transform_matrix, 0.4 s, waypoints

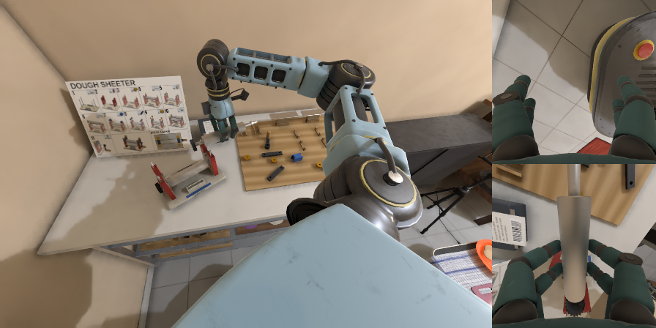R 463 -301 986, 0 -1 -100, -97 26 -1, 29, tips 18 -22 130, 19 24 131, -19 24 131, -19 -22 130. L 93 290 374, 0 0 -100, 0 -100 0, 112, tips 19 66 131, 19 -66 131, -19 -66 131, -19 66 131. Base. Head -44 52. Camera 106 -54 1355, 44 -43 -78, -70 -72 0
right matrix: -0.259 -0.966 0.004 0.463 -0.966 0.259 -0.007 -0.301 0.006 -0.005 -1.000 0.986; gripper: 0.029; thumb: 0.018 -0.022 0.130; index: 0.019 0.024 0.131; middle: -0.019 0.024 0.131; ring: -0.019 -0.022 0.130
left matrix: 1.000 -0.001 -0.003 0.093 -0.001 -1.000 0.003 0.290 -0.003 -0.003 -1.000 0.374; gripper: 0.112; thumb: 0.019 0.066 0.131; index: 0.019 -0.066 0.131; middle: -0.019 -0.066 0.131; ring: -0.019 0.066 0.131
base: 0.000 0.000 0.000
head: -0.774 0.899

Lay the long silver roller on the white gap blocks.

right matrix: -0.163 -0.987 0.006 0.498 -0.987 0.163 0.000 -0.185 -0.001 -0.006 -1.000 0.989; gripper: 0.014; thumb: 0.018 0.001 0.121; index: 0.019 -0.012 0.112; middle: -0.019 -0.012 0.112; ring: -0.019 0.012 0.113
left matrix: 1.000 -0.002 -0.003 0.092 -0.001 -1.000 0.003 0.290 -0.003 -0.003 -1.000 0.374
